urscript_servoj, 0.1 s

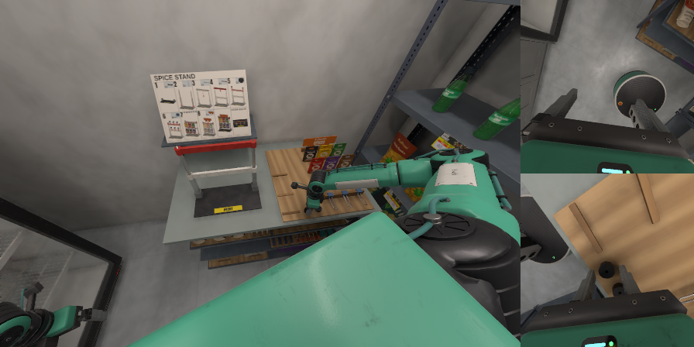R joints 44 72 -86 105 63 -57 -13, 411 -433 902, -1 0 -100, 82 -58 -1, 46. L joints 62 86 -102 123 63 -58 46, 344 438 988, 0 0 -100, 0 -100 0, 110. Torso joints 866. Base. Head -26 49. Camera 124 -34 1654, 59 -29 -75, -43 -90 0
servoj([0.7657, 1.2491, -1.4985, 1.8413, 1.0961, -0.9922, -0.2302]) # right
rq_move(149) # right
servoj([1.0786, 1.4955, -1.7884, 2.1527, 1.0978, -1.0202, 0.7989]) # left
rq_move(0) # left
set_torso([0.866])
set_base([0.000, 0.000, 0.0000])
set_head([-0.4468, 0.8503])

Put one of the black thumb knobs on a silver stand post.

servoj([0.7470, 1.2314, -1.5026, 1.8118, 1.0854, -0.9655, -0.2284]) # right
set_head([-0.4449, 0.8517])
